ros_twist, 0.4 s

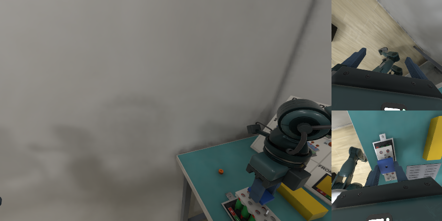R 370 -163 129, 0 0 -100, 54 -84 0, 39. L 141 469 140, 0 0 -100, 87 -50 0, 110. Base. Head 14 25. Camera 119 22 446, 88 22 -42, 24 -97 0

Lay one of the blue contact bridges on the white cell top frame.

right_twist: {linear: {x: 0.017, y: 0.013, z: -0.012}, angular: {x: 0.00, y: 0.00, z: -0.02}}
right_gripper: {position: 0.031}
left_twist: {linear: {x: 0.000, y: 0.000, z: 0.000}, angular: {x: 0.00, y: 0.00, z: 0.00}}
left_gripper: {position: 0.110}
cmd_vel: {linear: {x: 0.000, y: 0.000}, angular: {z: 0.000}}
head: {pan: 0.00, tilt: 0.00}
